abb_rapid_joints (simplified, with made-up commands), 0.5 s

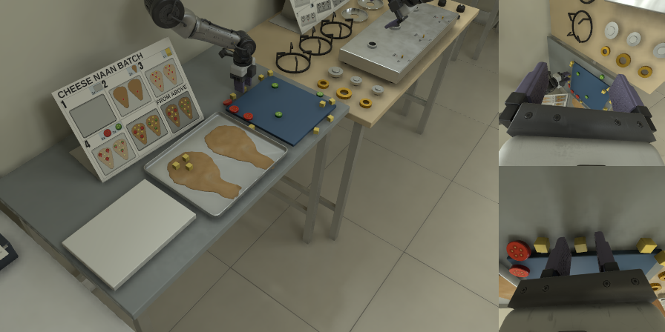R joints -2 45 -91 103 -3 -58 58, 17 -215 25, 0 0 -100, -57 82 0, 39. L joints 11 64 -55 129 87 -84 -12, 156 247 292, -64 -31 -71, 64 30 -71, 94. Torso joints 687. Base. Camera 1310 -779 1065, -63 29 -72, 41 91 1
T_ROB_R: MoveAbsJ [-2.0,44.6,-90.8,102.7,-3.0,-58.0,57.6], v10, fine, tool0;
T_ROB_R: g_MoveTo 38.7;
T_ROB_L: MoveAbsJ [10.7,64.4,-55.4,129.3,87.3,-84.2,-12.0], v10, fine, tool0;
T_ROB_L: g_MoveTo 94.0;
Set_torso [686.8];
Set_base [0.0,0.0,0.0];

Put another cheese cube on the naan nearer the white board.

T_ROB_R: MoveAbsJ [-2.2,43.7,-90.6,100.7,-3.3,-56.9,57.7], v20, fine, tool0;
T_ROB_R: g_MoveTo 12.2;
